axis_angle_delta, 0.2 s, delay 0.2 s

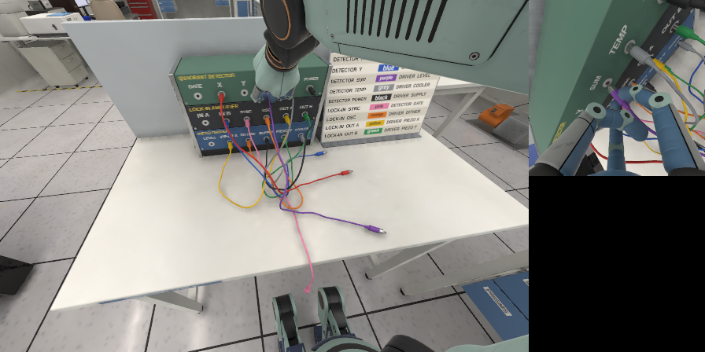R 541 120 1079, 70 2 -72, -72 -3 -70, 19, tips 0 28 102, 11 5 145, -12 5 145. Base. Head -9 49. Camera 96 198 1276, 65 -10 -75, -15 -99 0

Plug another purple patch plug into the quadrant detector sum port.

position: 0.7 0.0 0.0; rotation: 0.14 -0.96 -0.25 0.1; gripper: 0.4; thumb: 0.0 0.0 0.0; index: -1.4 -0.1 -0.7; middle: 1.4 -0.2 -0.7
base: 0.0 0.0 0.0
head: -0.2 0.0
